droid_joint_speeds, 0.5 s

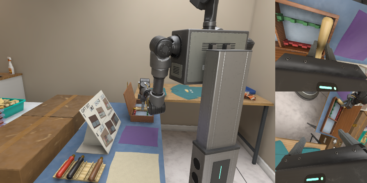R joints 110 11 -138 44 -53 70 120, 678 -194 440, -14 43 -89, -28 85 45, 110. L joints 10 -4 0 101 -17 -112 85, 467 226 109, 1 5 -100, -93 36 1, 27. Torso joints 913. Base. Camera -805 635 622, 93 -26 -27, -27 -96 1

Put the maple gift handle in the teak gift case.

[-0.01, -0.01, -0.02, -0.02, 0.01, 0.02, 0.00, 0.00, 0.00, 0.02, -0.02, -0.08, 0.00, 0.07, 0.03, 1.00, 0.000, 0.000, 0.000, 0.000]
